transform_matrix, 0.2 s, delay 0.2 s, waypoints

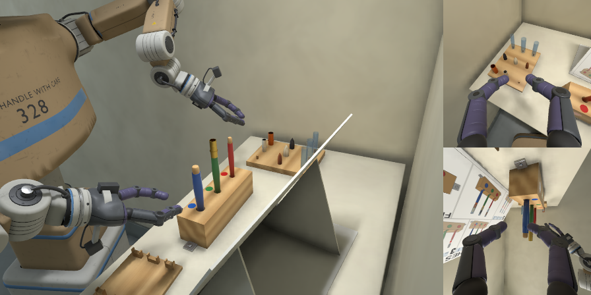R 401 -180 137, 68 61 -41, -67 74 0, 36, tips 0 -26 146, 0 26 147. L 511 190 148, 79 7 -61, 8 -100 0, 29, tips 0 23 146, 0 -22 147. Base. Camera 588 -657 509, -14 87 -47, 99 12 -7
right matrix: -0.306 -0.667 0.679 0.401 -0.269 0.745 0.611 -0.180 -0.913 0.004 -0.408 0.137; gripper: 0.036; thumb: 0.000 -0.026 0.146; index: 0.000 0.026 0.147
left matrix: 0.609 0.085 0.789 0.511 0.051 -0.996 0.068 0.190 0.792 -0.001 -0.611 0.148; gripper: 0.029; thumb: 0.000 0.023 0.146; index: 0.000 -0.022 0.147
base: 0.000 0.000 0.000

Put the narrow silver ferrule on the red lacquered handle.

right matrix: -0.306 -0.668 0.679 0.401 -0.270 0.744 0.611 -0.180 -0.913 0.004 -0.408 0.137
left matrix: 0.551 0.300 0.779 0.555 0.170 -0.954 0.247 0.230 0.817 -0.004 -0.577 0.081; gripper: 0.030; index: 0.000 -0.023 0.147
